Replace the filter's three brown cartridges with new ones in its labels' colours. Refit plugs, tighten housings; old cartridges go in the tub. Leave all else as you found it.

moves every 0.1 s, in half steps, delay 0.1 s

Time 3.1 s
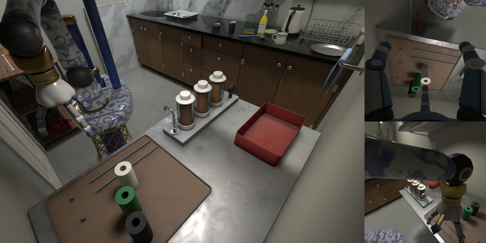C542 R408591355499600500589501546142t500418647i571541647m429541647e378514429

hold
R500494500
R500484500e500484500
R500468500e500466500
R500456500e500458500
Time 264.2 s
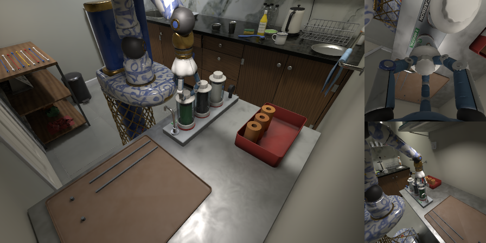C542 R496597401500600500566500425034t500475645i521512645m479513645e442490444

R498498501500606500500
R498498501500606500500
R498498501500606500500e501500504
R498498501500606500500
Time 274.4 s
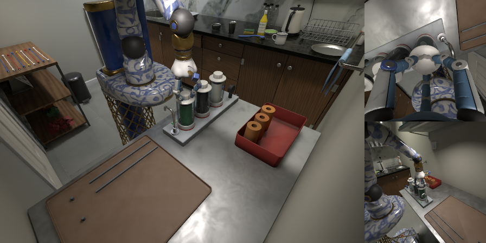C542 R495598401500600500400500509034t500475646i523511646m481515646e446490447

R500502497
Ri458485472m528471475
hold
Rt500525488i466488481m525478482
R499502496500502500500t500509497i487495496m508491496
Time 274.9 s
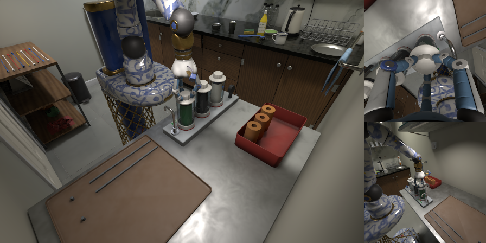C542 R495598401500600500402500520034t500475646i524510646m483516646e446490448

R499500496500500500500t500499500i500500501m499500500
R499500496500498500500t500499500i501500500m499500500
R500502497500496500500t500499500i501501500m499500500
R502502499500496500500t500499500i502501500m499500500
R500498500500496500500t500495500i505503500m495502500
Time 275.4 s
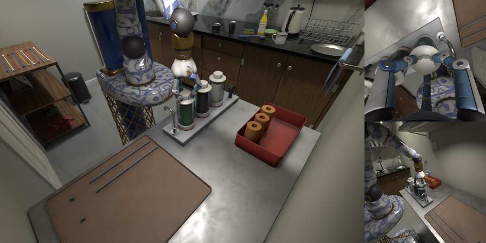C542 R495598401500600500402500518039t500472647i525511646m480517646e446490448

R500478500t500488499i511508500m487504500
R500456500500496500500t500483500i513511500m481506500
R500436500500484500500t500482500i515512500m481507500
R500426500500474500500t500483500i515511500m482508500
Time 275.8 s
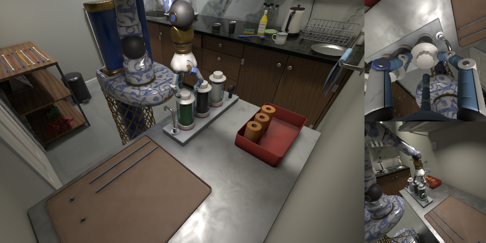C542 R495591401500600499401500515065t500459647i536519647m467521646e445489451

R500434500501470502500t500486500i513508500m486507500
R500450500501470502500i508505500
R500470500500476500500
R500484500500482500500
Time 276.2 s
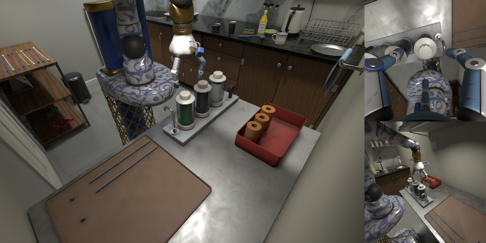C542 R495578401500600500400500493098t500443647i549528647m451529647e443488457

Rm499500500
hold
hold
hold
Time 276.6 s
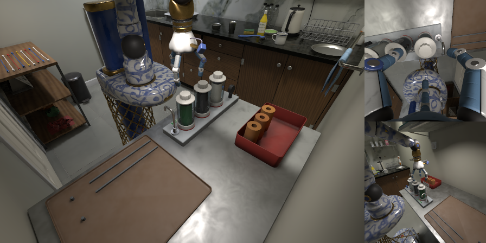C542 R495577401500600500401500487100t500442647i550529647m450529647e443488458

hold
hold
hold
hold
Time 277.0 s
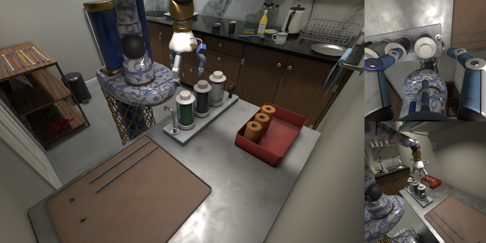C542 R495577401500600500401500487100t500442647i550529647m450529647e443488458

hold
hold
hold
hold
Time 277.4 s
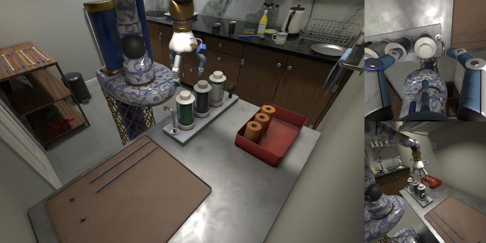C542 R495577401500600500401500487100t500442647i550529647m450529647e443488458

done
